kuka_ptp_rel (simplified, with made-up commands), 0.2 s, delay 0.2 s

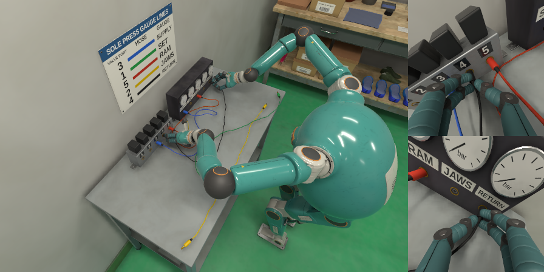R joints 131 60 -119 104 -152 43 -16, 700 -140 46, 83 13 -55, 43 -78 45, 1, tips 0 -5 146, 12 15 147, -12 11 149. L joints 117 86 -105 116 -154 48 -26, 653 306 48, 83 4 -55, -26 -86 -45, 0, tips 0 5 146, 12 -15 146, -12 -9 148. Torso joints 377. Base. Camera 118 792 945, 36 -51 -78, -81 -58 1

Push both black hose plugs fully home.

R: PTP_REL {A1 -0.01, A2 -0.05, A3 0.01, A4 -0.04, A5 0.05, A6 0.00, A7 -0.02}
R: GRIP(5.2)
R: SET_thumb({thumb_x 0.0, thumb_y -4.0, thumb_z -2.3})
R: SET_middle({middle_x 0.0, middle_y 0.6, middle_z 1.1})
L: PTP_REL {A1 -0.01, A2 -0.06, A3 -0.02, A4 -0.11, A5 0.03, A6 -0.06, A7 -0.02}
L: GRIP(6.0)
L: SET_thumb({thumb_x 0.0, thumb_y 4.7, thumb_z -0.9})
SET_base({forward -0.3, left 0.0, turn_left 0.00})
